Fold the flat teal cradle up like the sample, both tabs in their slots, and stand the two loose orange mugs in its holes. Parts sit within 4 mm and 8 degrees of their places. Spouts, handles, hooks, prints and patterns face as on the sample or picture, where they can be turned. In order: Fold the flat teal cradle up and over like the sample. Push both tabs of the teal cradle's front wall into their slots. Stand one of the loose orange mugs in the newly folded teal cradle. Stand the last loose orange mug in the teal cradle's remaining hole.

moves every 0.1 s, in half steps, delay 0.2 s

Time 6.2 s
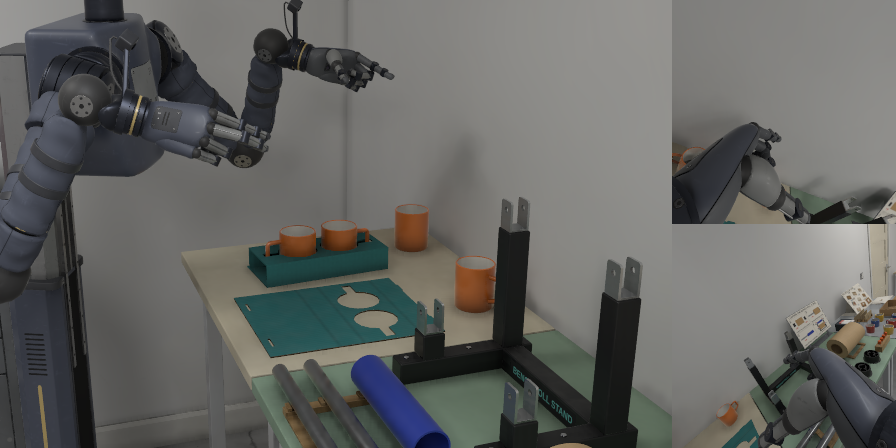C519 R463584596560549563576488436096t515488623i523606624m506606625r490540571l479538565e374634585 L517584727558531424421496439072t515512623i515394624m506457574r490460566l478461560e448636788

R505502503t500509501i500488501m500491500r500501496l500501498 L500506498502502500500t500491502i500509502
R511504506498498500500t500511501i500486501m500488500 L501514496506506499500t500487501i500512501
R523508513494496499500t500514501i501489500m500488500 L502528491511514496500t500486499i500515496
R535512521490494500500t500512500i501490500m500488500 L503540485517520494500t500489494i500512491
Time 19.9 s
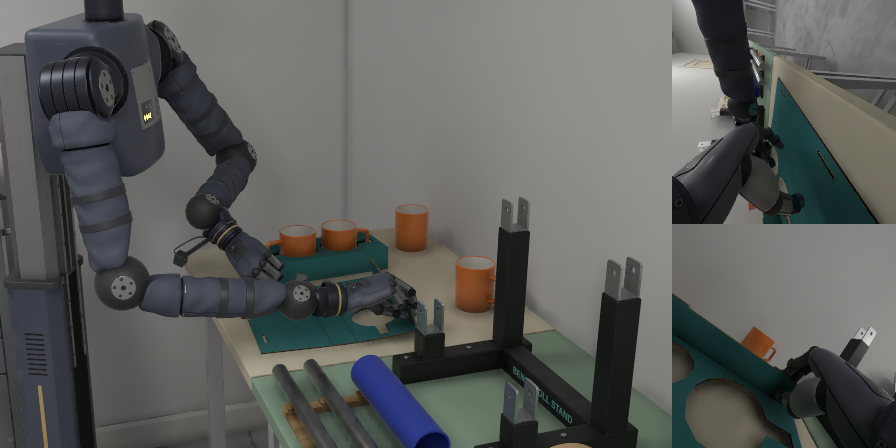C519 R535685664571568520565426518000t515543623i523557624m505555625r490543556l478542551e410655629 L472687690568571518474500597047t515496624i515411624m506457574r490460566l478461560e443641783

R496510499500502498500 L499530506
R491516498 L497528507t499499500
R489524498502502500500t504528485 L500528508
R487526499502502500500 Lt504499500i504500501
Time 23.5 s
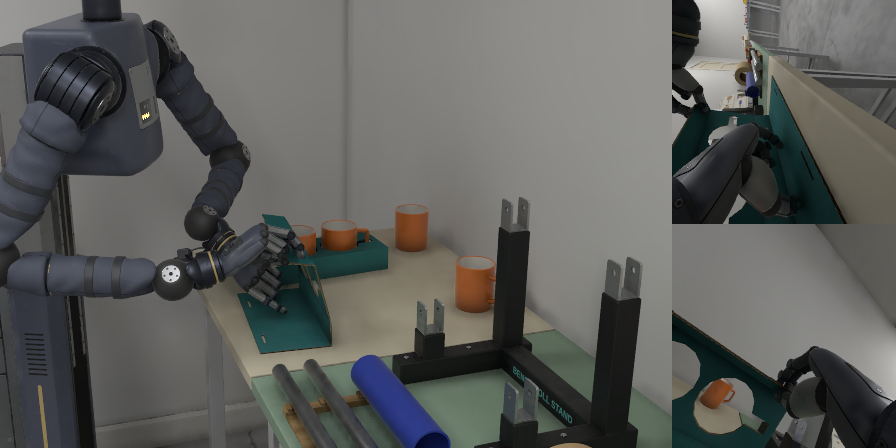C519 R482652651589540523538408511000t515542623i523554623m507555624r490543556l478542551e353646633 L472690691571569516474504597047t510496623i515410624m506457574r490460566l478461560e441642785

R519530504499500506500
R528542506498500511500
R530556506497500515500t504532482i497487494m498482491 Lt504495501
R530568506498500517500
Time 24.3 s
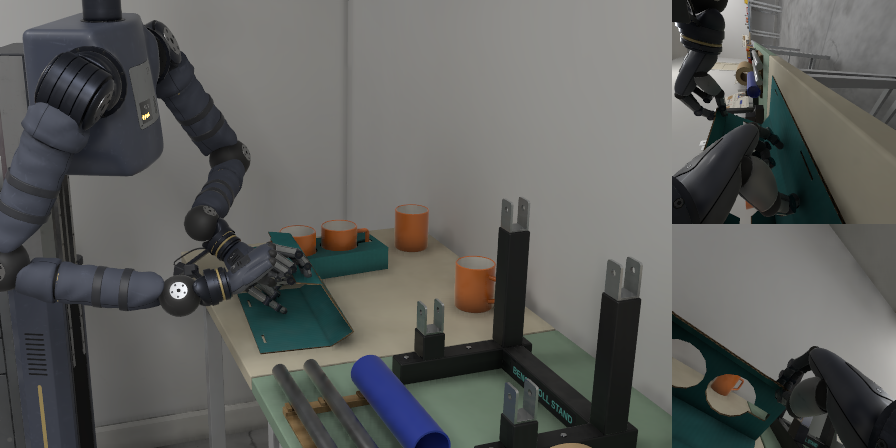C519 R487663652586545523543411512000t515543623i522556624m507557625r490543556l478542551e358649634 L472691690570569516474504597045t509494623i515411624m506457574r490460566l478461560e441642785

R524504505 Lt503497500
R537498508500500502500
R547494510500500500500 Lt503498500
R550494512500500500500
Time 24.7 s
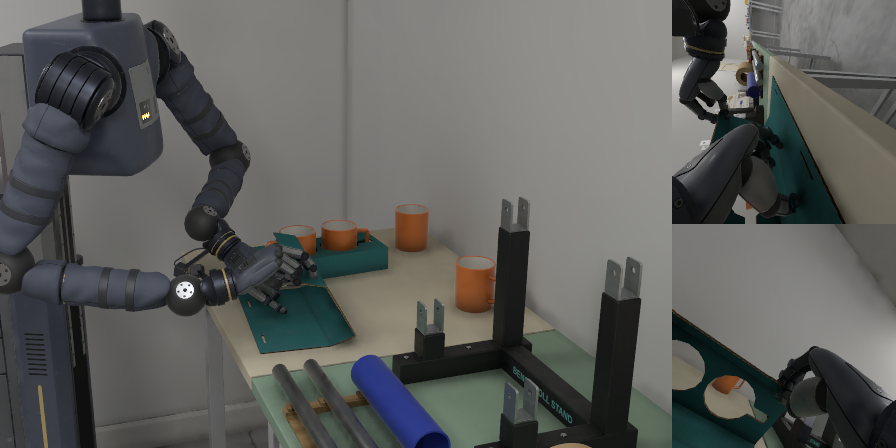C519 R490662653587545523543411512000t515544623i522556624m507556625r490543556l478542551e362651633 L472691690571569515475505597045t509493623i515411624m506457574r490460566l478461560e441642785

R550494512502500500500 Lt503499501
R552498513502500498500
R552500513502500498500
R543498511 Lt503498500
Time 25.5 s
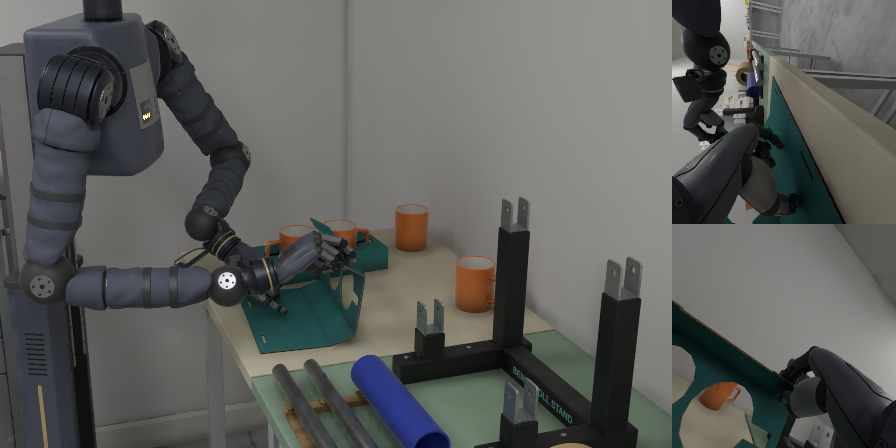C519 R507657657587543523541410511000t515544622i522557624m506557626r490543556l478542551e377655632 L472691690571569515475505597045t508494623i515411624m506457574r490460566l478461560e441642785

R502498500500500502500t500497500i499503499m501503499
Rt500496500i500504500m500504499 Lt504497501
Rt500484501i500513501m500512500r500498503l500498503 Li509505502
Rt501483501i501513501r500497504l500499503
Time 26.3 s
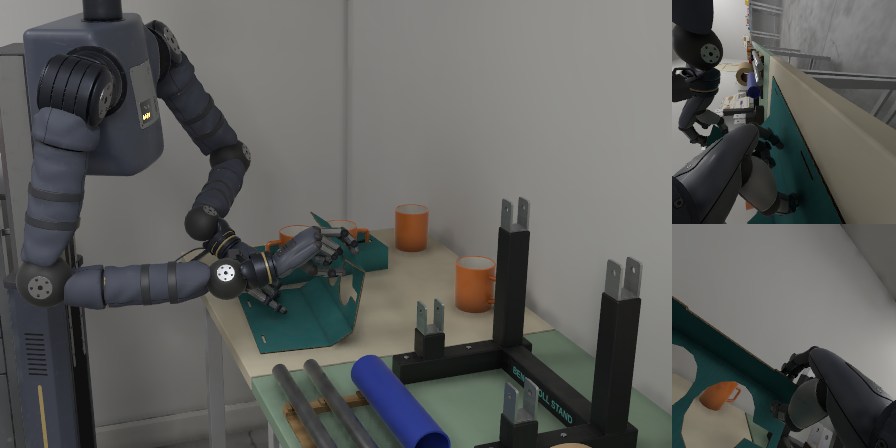C519 R506656657587544523542410511033t515524624i523572625m507571625r490541561l478540556e377655631 L472690690571569515475505597044t508493623i515411624m506457574r490460566l478461560e441642785

Rt500499500r500500503
hold
Rr500500502l501500501
R503500497t500494500i500506500m500506500r500500502 Li509504501
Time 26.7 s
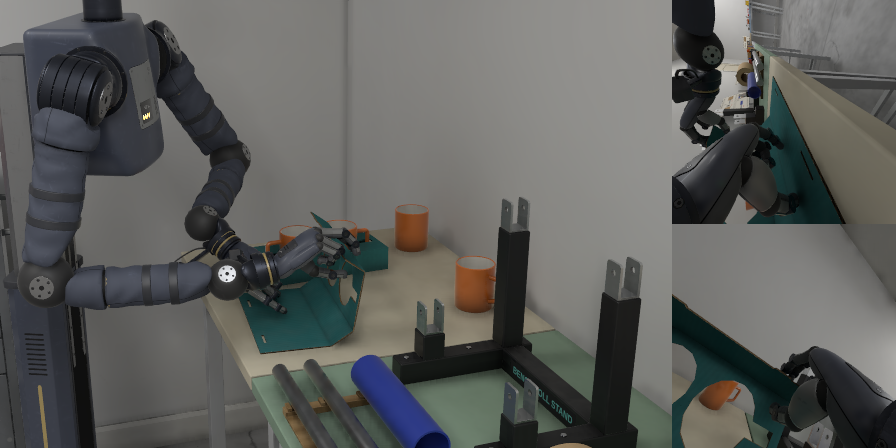C519 R506656657587544523542410511034t515523624i524571625m506571625r490541564l478540558e377655631 L472690690571569515475505597044t508493623i515411624m506457574r490460566l478461560e441642785

R497496497500500502500t500485500i500514500m500514500
R489488494499500506500t500478500i500521500m500521500l500499501
R479476490498502509500t501479501i500524500m500524500
R474468491496502511500t500484500
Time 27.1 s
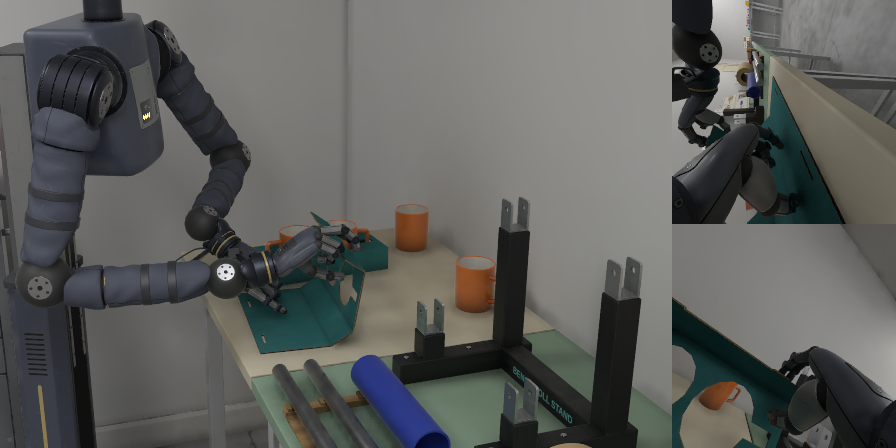C519 R505655657586545523544411511063t515508625i524586626m506586625r490541566l479539559e376655628 L472691690571569515475505597044t508493623i515411624m506457574r490460566l478461560e441642785

R477462499496502517500t500491499
R488460509496500521500 Li509504501
R503462522495500526500e564476396
R515466534492500530500 Lt505497501
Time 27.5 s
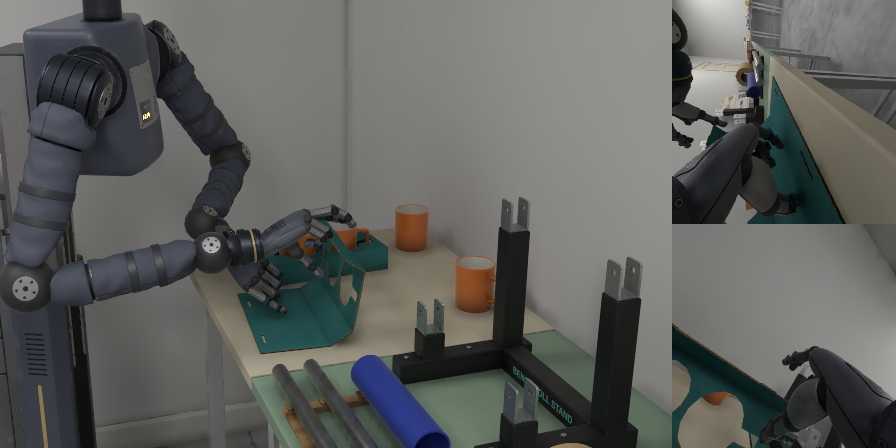C519 R499647657580556520554417513095t515492624i524602625m506602625r490541566l479539560e375650612 L472691690571569515475505597044t508493623i515411624m506457574r490460566l478461560e441642785

R523468540491500535500 Li510504501
R525470542491500535500
R530478543491500535500 Lt504497500
R536488541492500537500
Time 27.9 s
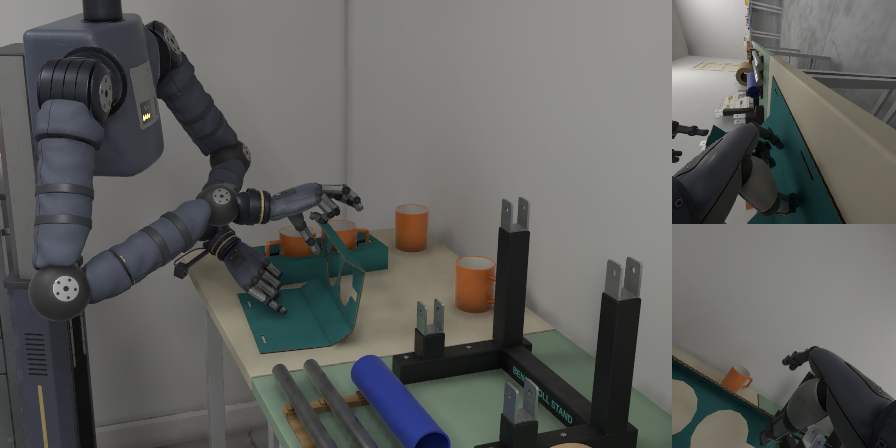C519 R502639665565574516572433518096t515491624i524602625m506602625r490541566l479539560e399647599 L472690690571569515475505597044t509493623i515411624m506457574r490460566l478461560e441642785

R543500540492500537500 L501526506
R549508537491500535500 L501520504e511496496
R551512536491500535500 L501510504
R553516536491500535500 L498498500510502506500
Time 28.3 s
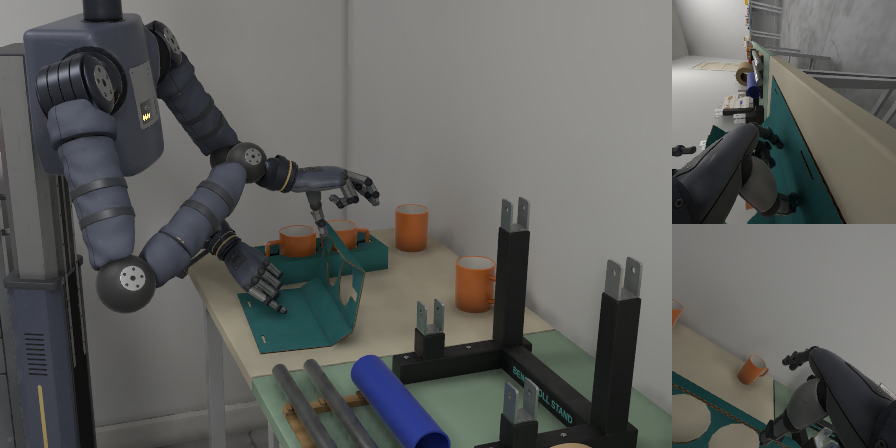C519 R509639674544589511587455521096t515491624i524602625m506602625r490541566l479539560e423646607 L472690690570569515475504597044t510492623i516411624m506457574r490460566l478461560e441642785

R551516536491500535500 L495486497509502504500t504502501
R544518535491500535500e578464549 L488480492510498500500t503504500
R538524533491500535500e571456536 L476478483513494495500t502504500
R534532525493500532500e564456529 L462482475518490488500t501503500i495498500
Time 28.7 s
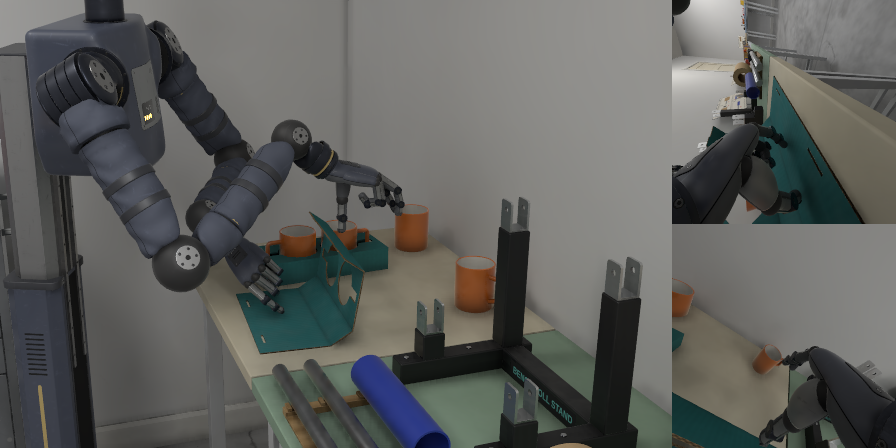C519 R519643681518598504595481524096t515491624i524602625m506602625r490541566l479539560e442640619 L472687690570569518474500597042t515493624i524414625m506457574r490460566l478461560e443642783

R531540520493500532500e550464534 L449490470521486483500t500502500i493496499
R528544516493500532500 L444494467523484483500i494497499
R524542517492500530500 L444496467523484483500i495498499
R522538516493500526500 L449496474519486484500
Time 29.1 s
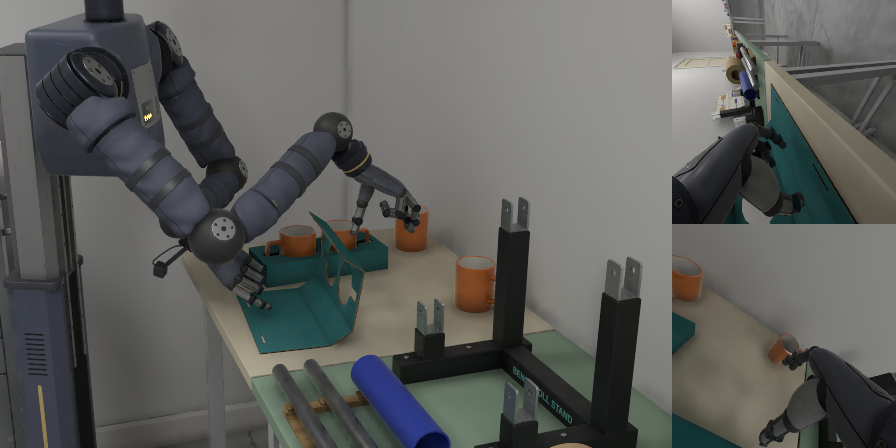C519 R525651686493600498597508524096t515491624i524602625m506602625r490541566l479539560e454631627 L462684685574558534465490593047t515496624i518411624m506457574r490460566l478461560e437650768

R517528513494500520500 L463496481514488489500i498500500
R510518506497500513500 L479498488509492494500
L490500494
R500502500 L498502498502500498500
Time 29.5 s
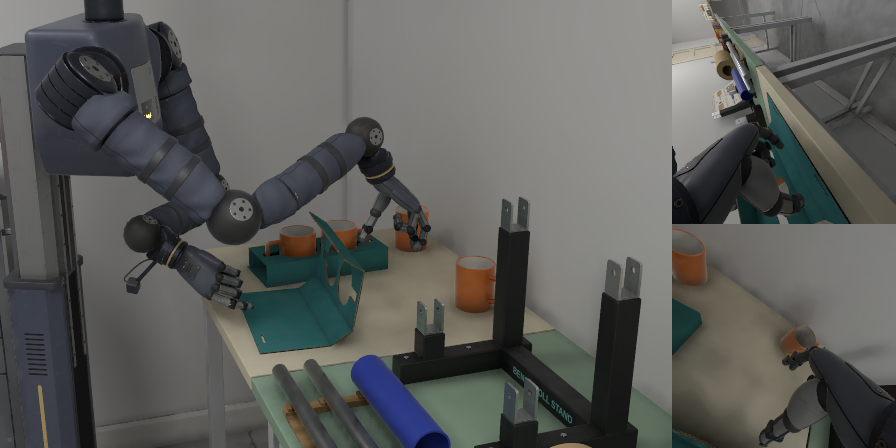C519 R528657689476597494594524524096t515491624i524602625m506602625r490541566l479539560e459627634 L454683681575547547456483588047t515496624i515411624m506457574r490460566l478461560e430654756

hold
hold
hold
hold
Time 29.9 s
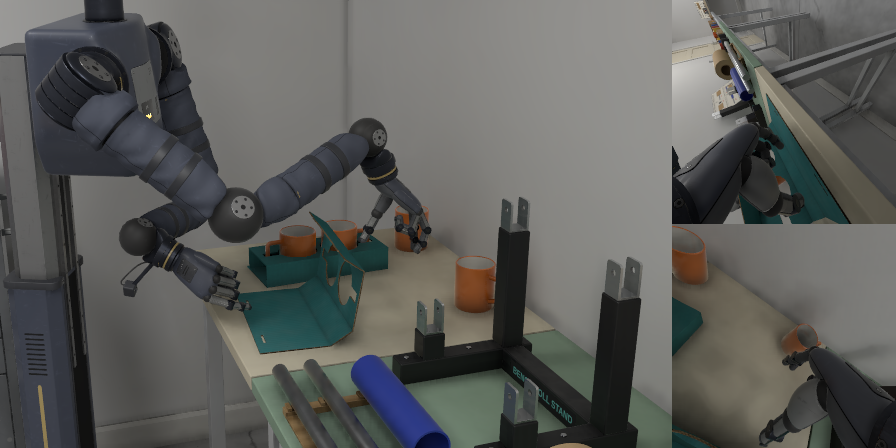C519 R528658689476597494594524524096t515491624i524602625m506602625r490541566l479539560e459627634 L453683681575546547455483588047t515496624i515411624m506457574r490460566l478461560e430654755

R498500500
R496500501
hold
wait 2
R496504499 L498508498
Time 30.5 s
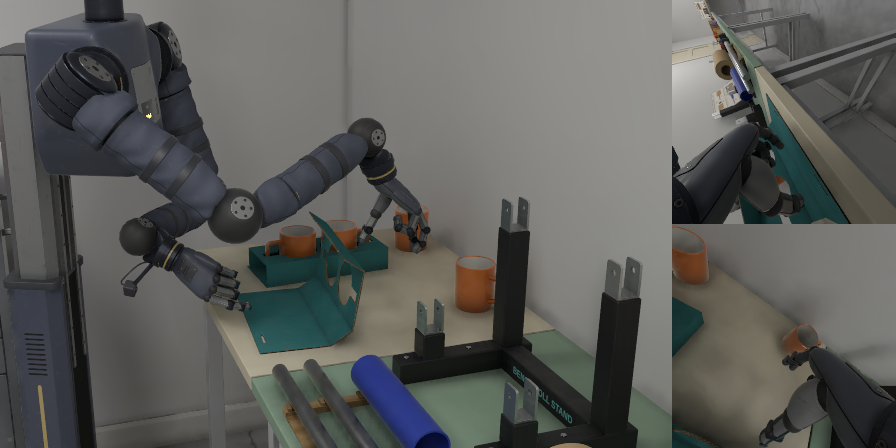C519 R528658689476597494594524524096t515491624i524602625m506602625r490541566l479539560e459627634 L453683681575546547455483588047t515496624i515411624m506457574r490460566l478461560e430654755

R491508498 L496516499
R485514497 L496524499
R483518498 L496528501
R481522496 L497528503
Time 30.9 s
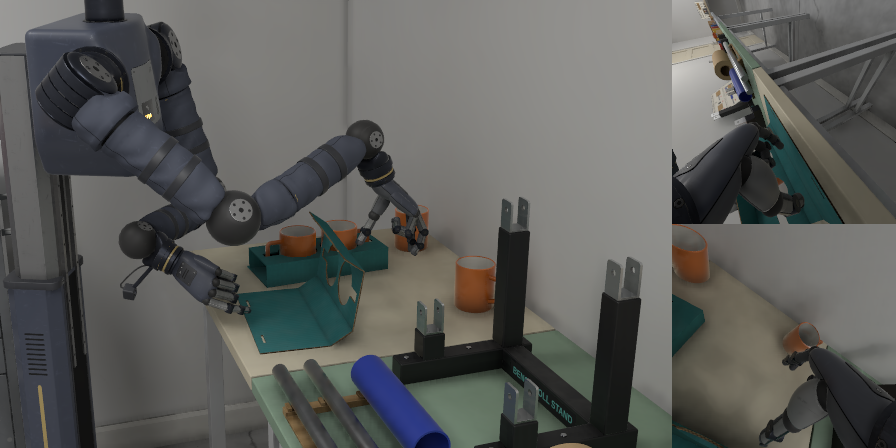C519 R526659689477597494594524524096t515491624i524602625m506602625r490541566l479539560e457629633 L453686680575546547455483588047t515496624i515411624m506457574r490460566l478461560e429654755

R479522496 L497524505
R470516494 L497520507
R461512490498500502500 L500518508
R452508486499500504500 L501518506503498503500i504499501
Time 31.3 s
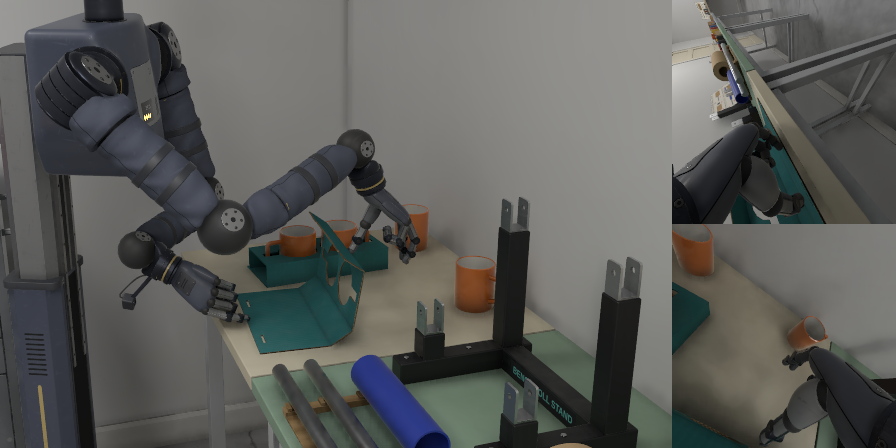C519 R521663688477597494594524524096t515491624i524602625m506602625r490541566l479539560e453632631 L452690681576546546455485588047t515496624i512411624m506457574r490460566l478461560e427654756

R446504485499498504500e479512461
R441506482499500504500e487500448 L501516506i505500501
R441510482499500506500e485500450 Li506499501
R443518484500500508500
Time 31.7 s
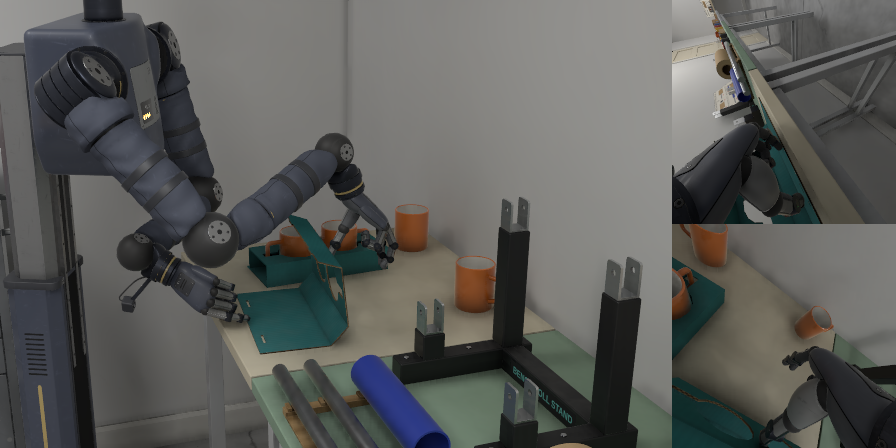C519 R509664685475596493594526524096t515492624i524602625m506602625r490541566l479539560e449635623 L452690681576546546454487588047t515496623i512411624m506457574r490460566l478461560e427655756

R446524485498500509500 Li507499501
R448530487498500509500
R454536487499500506500 Li508499501
R467542491499500504500
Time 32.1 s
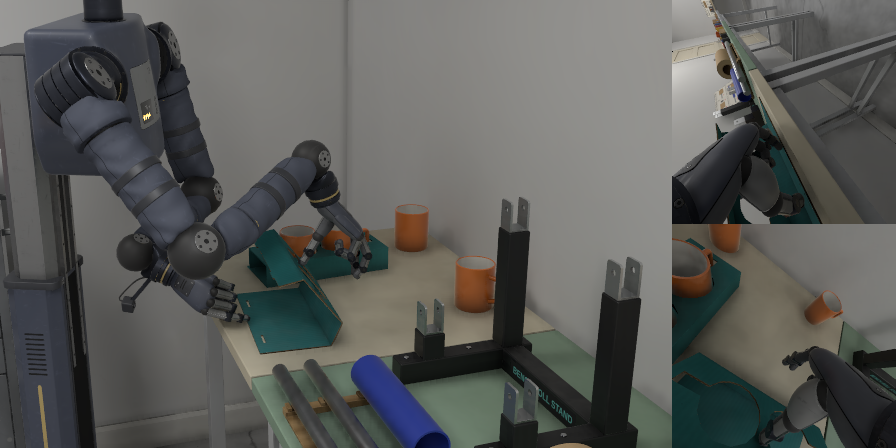C519 R496669681469595492592532523096t514492624i524602625m506602625r490541566l479539560e443638617 L452690681576546546454487588047t515496623i512411624m506457574r490460566l478461560e427655756

R480544494499500504500 Li509500501
R489542496t501500500 Li510500501
R493538495500500500500
R489524494501500494500t501503501 L501516506504500511500i511500501
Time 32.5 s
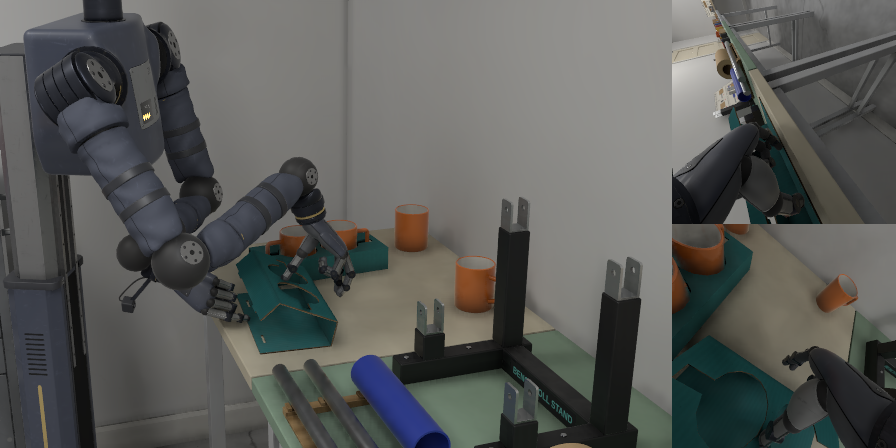C519 R490678680466594492591535523096t514489623i524602625m506602625r490541566l479539560e437641615 L452690681576546546454487588047t515496623i512411624m506457574r490460566l478461560e427655756

R482508494503500487500t502504501 L503514505502498518500
R476498493505500487500t501505502 L503512505499496523500i512500501
R474494491503500487500 L502514508498496527500
R474494493504500489500 L502514508496496529500i512499501
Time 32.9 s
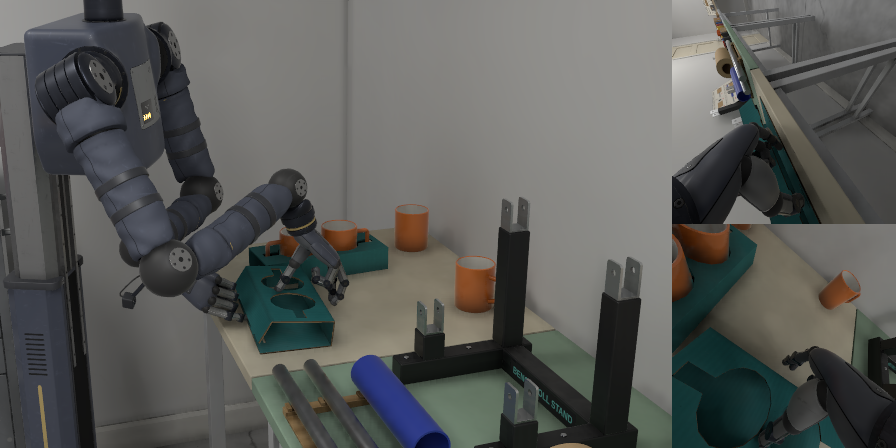C519 R487680679473596493593528523096t515492624i524602625m506602625r490541566l479539560e432643611 L452690681572553545454488588047t515496623i513411624m506457574r490460566l478461560e427654757

R476494493502500491500 L502514508496498529500
R478498492501500494500 L501516506500498527500
R478502492 L501518506503498522500i512500502
R482502494t500499499 L499520506505500515500
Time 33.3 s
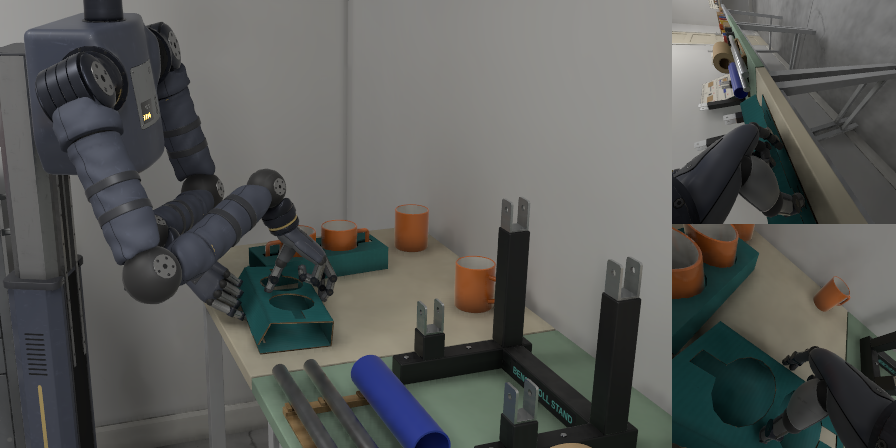C519 R481679678479598494595522524094t515494625i524602625m506602625r490541566l479539560e426644607 L453689681562566542454488588047t515496623i514411623m506457574r490460566l478461560e427654760

R487504495t500497499 Li512499502
L497522507508500509500i512499501
Rt500496499
Ri499497501 Li512498501
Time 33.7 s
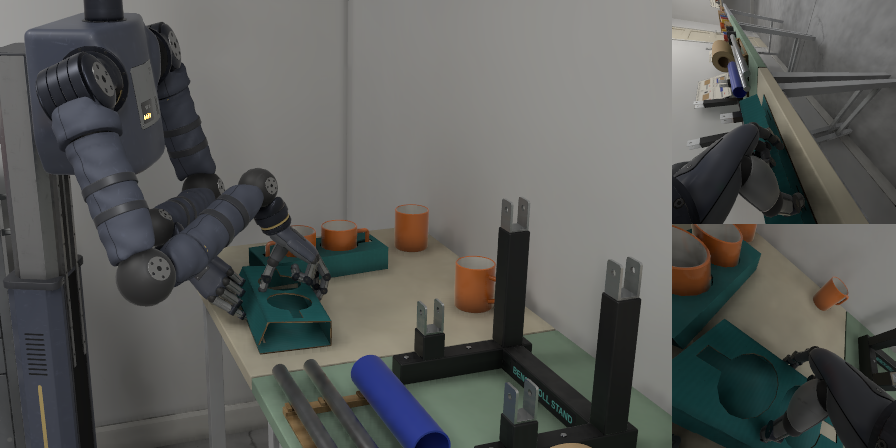C519 R479678677479598494595522524095t515494624i524604625m506604625r490541566l479539560e425644606 L453689681560569540454488588047t515496623i515412624m506457574r490460566l478461560e427654761

Rm500498501
Rt501496499 Li512498501
Rt501498499i500497501m500497501 L497524507508504509500
Rt501500499m500497500 L500524508508508509500
Rt501502500i500497501 L500524510508514509500
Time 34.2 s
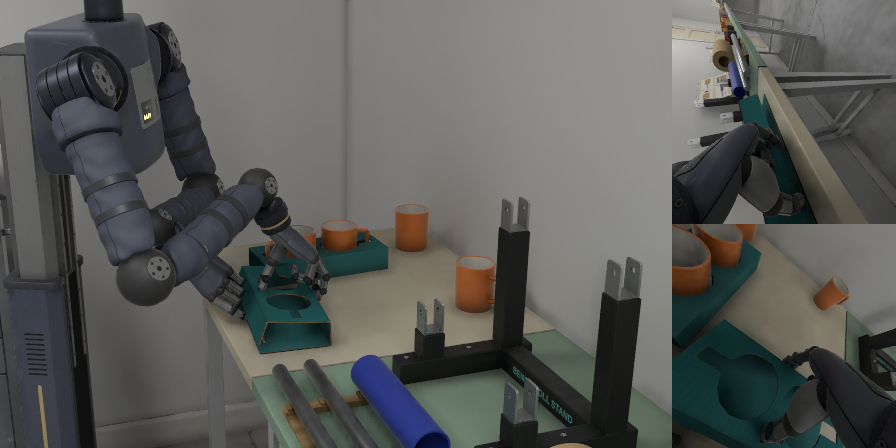C519 R479678677479598494595522524096t515493624i523603625m506603626r490541566l479539560e425644606 L453689681560569540454488588047t515496623i515412624m506457574r490460566l478461560e428654762

R497508497502500498500t501503501i500496501 L500524510508518507500
R497508497501500496500t501504501 L503524512508520507500
R497508497501500496500 L503524512508520507500t497499500i512497501
R498508498501500496500t501504501 L502524510508518507500
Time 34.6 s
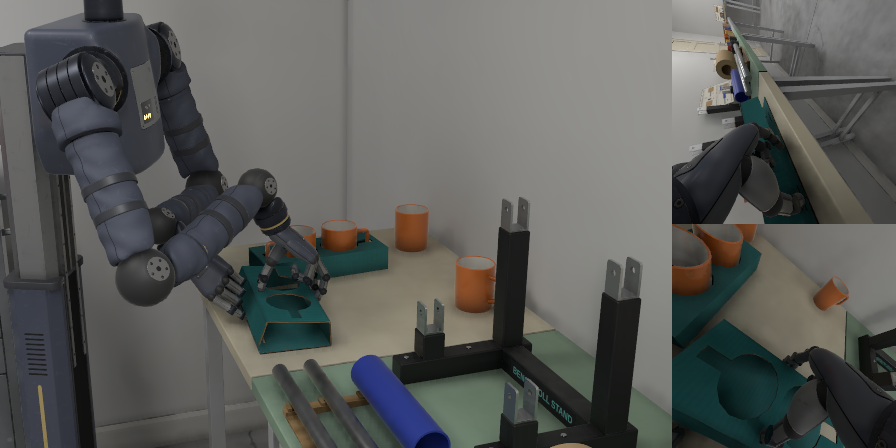C519 R479678677480598495595521524096t515492623i524602625m506603625r490541566l479539560e425644606 L454689681564569533463490592047t516496623i515412624m506457574r490460566l478461560e430652767

R500508498503500493500 L502524508508514507500i513497501
R500508498 L502524508t495500500
R500508498501498496500 Li512496500
Lt497500499
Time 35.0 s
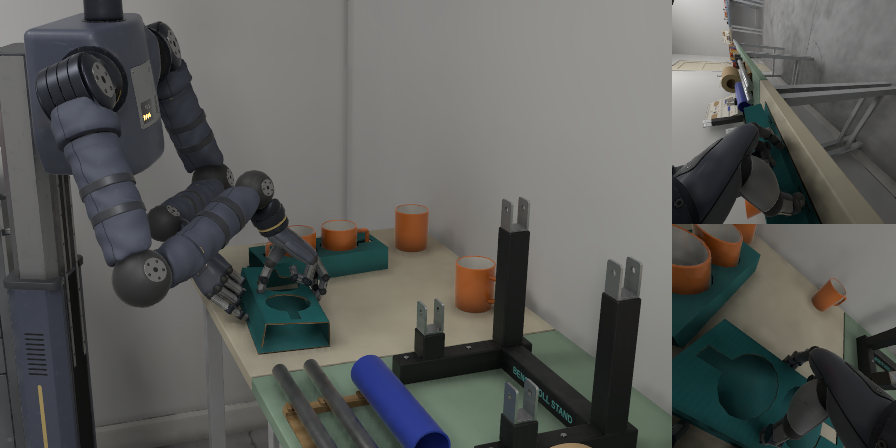C519 R479679677483598496595518524095t515493624i524602625m506602625r490541566l479539560e423644605 L455689682568569525473492596046t514496624i516412624m506457574r490460566l478461560e432651771

Li511495500
Lt497500499i511495501
hold
Rm501498500 Lt498500500
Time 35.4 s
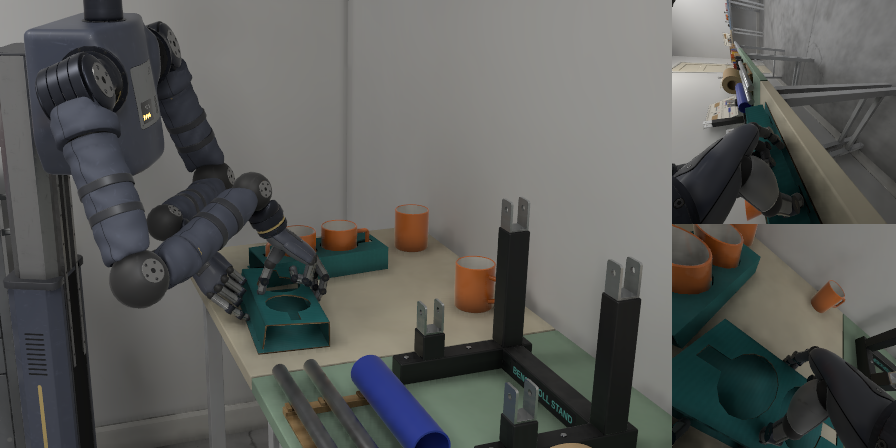C519 R479679677484599496595517524095t516493624i523602625m506602625r490541566l479539560e423644605 L455689682568569525473492596047t513496623i516411624m506457574r490460566l478461560e432651771

R500508498502500498500 Lt499500500
R500508500501500496500t500503500
R500508498501500494500 L497526507510502506500t500501500
R500510498503500493500t500503501 L497526507508502507500t500501500i510494501
L499526506t499500500
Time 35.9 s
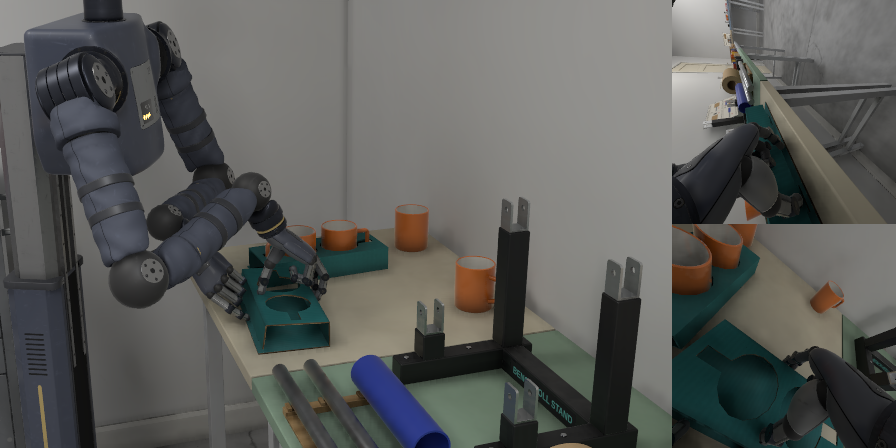C519 R479679677485599496596515524095t515493623i524602625m507602625r490541566l479539560e422644605 L455689682568569525473492596047t513496623i516411624m506457574r490460566l478461560e432651771

Rt501504501 L499524506510504506500
Rm499500500 L501524506511508506500
L504524507511512506500
L504524507511512506500i510494501
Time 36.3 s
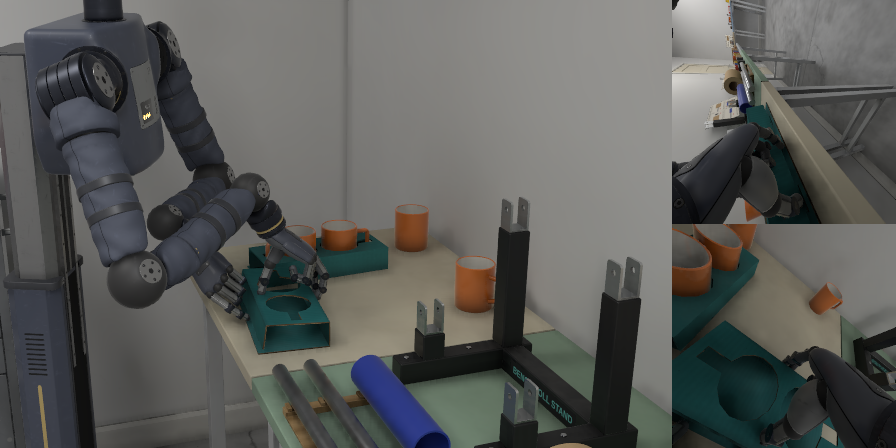C519 R479679677486599497596514524095t515492623i524601626m507601625r490541566l479539560e422644604 L455689682568569523475493597047t514496623i516411624m506457574r490460566l478461560e433650773

R502508498 L506524507511512506500
L506524507510514506500t496500500e522488509
R500508498500500498500 L508526507510514506500i510494500
R500508498501500496500m500499501 L508526507510512506500t496499501
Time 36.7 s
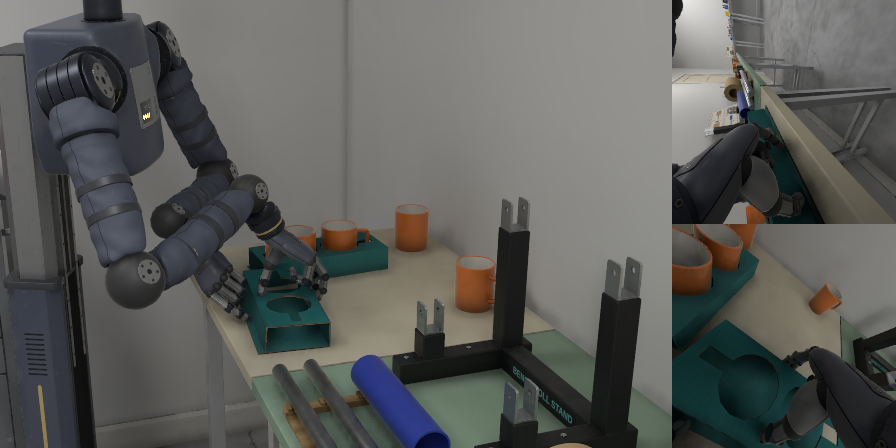C519 R479679677487599497596513524094t515493624i524602625m506602625r490541566l479539560e422644604 L455689682570569518482492598047t516496623i515411625m506457574r490460566l478461560e435648775

L508526507509510504500
Ri500497501 Lt496498500i510494500
Rt502502500 L506524507t496499500
hold
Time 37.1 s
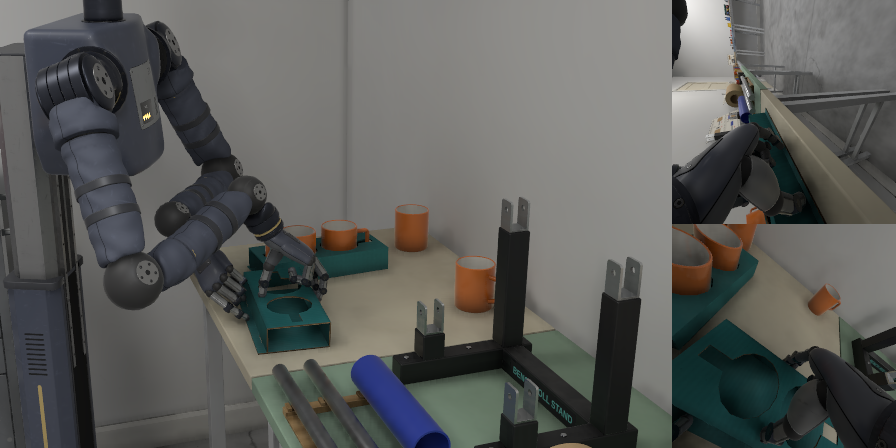C519 R479680677489599497596512524094t515494624i524603625m506603626r490541566l479539560e421645604 L456689682570569515486493599047t517496624i515411624m506457574r490460566l478461560e437647776

Lt496499500
Rt502502501i500495501 Li510495500
R504504499498500502500 Lt496500500
R508498500499500504500i500495501m501498500e517494502 L505520505511504504500
R513480503499500506500t501501500 L502512502513500503500
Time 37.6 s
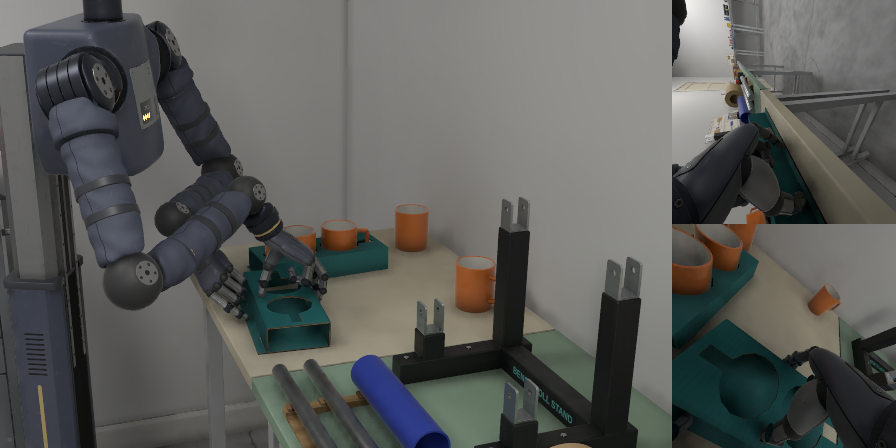C519 R479680677488599497596512524094t516494624i524603625m506603626r490541566l479539560e421645604 L456689682570569515486492599047t517495623i515410624m506457574r490460566l478461560e437647777

R518458500m500499499 L500504498513496501500t497501500
R519440492502504502500t499497500i500499500m500501499 L494490499515492501500t497501500
R514434479508508498500t498495500i500503500m499502500 L488476503514490497500t497501500
R509442457515514495500t499493499i500507498m500505500 L481460518512492491500i504498500
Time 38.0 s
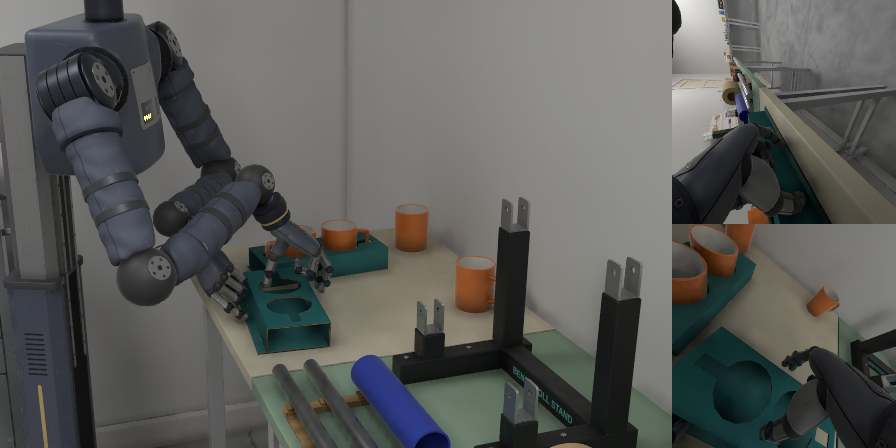C519 R482672677485599497596515523091t516494624i524599626m507601625r490541566l479539560e427643605 L455687682570568522481488597048t516496624i520408624m506457574r490460566l478461560e436649773

R505454438521520493500 L480446533510492488500i495503500e495500503
R503464428523522493500 L485446546503492487500i491504500
R504468423525524493500m500501500 L496450550497490488500t501503501i494499501
R504470423525526493500 L519462539491486496500t501513501i496490501
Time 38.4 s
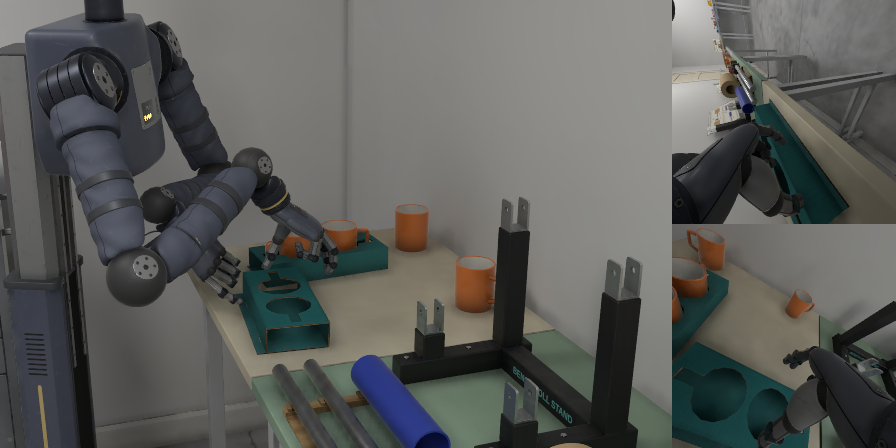C519 R484661665490599513599508512096t515488623i524605624m507606625r490541566l479539560e420639594 L452677689573561530474484595049t514496624i519408624m506457574r490460566l478461560e434649774

R504472423525526493500 L540476522482482502500t501515499i499487499
R504472421527526492500 L554486511475480505500i499492498
R504472421527526492500 L561490507473478508500e515486521
R502472424525524493500 L563490507472478510500e516486519
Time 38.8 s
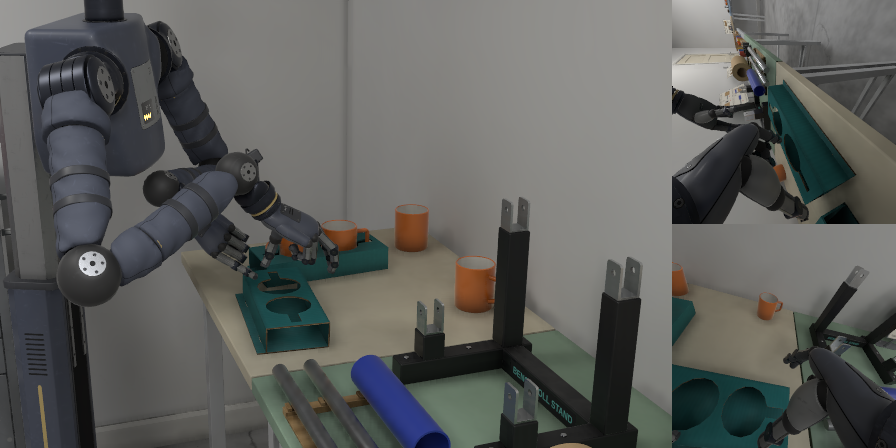C519 R485654649500594533600502493096t515487623i524606624m507606625r490541566l479539560e404632581 L459671695569565531462496593068t515511623i516398625m506457574r490460566l478461560e434647780

R502472426525524493500 L561490507471478508500e512488520
R504472425525526493500 L561492507471478508500
R502472424525526493500e434448471 L561492507471478508500
R500472426525524493500 L561492509471480508500
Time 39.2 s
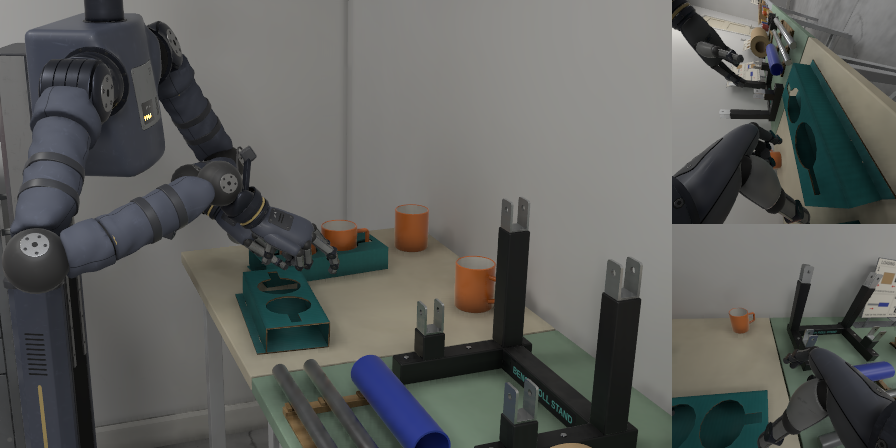C519 R486647633513586549597499475096t515487623i524606624m507606625r490541566l479539560e389622572 L472669696559576527447512584069t515512623i515399625m506457574r490460566l478461560e437644784

R502476434523522493500 L561492507471480508500
R504482450517518494500 L561492507471478508500
R502488469509512496500 L561492509471478508500
R501496485504506499500 L561492509471480508500e510492508
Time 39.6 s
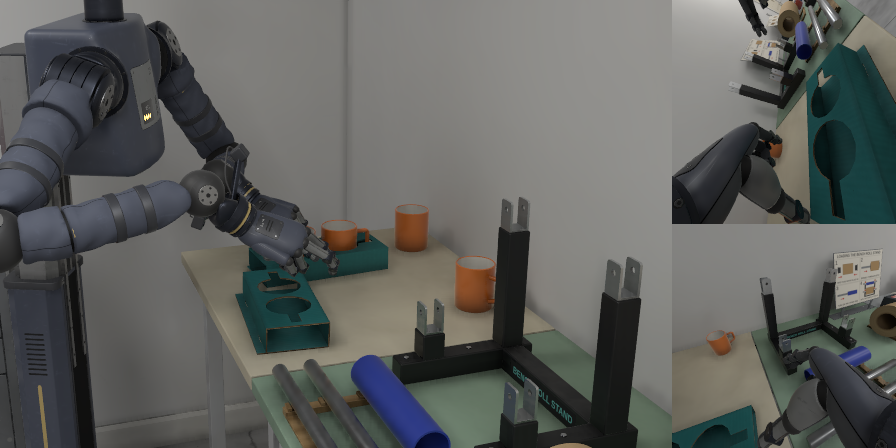C519 R487641620526576560592500460096t515487623i524606624m507606625r490541566l479539560e378615570 L485668698550585518433525570069t515512623i515399625m506457574r490460566l478461560e438643786

R501500496 L561492509471480508500e511492506
R502500500500500500500 L561490509471478508500e508494500
R500500500 L561492509472478510500
L561492507471480508500
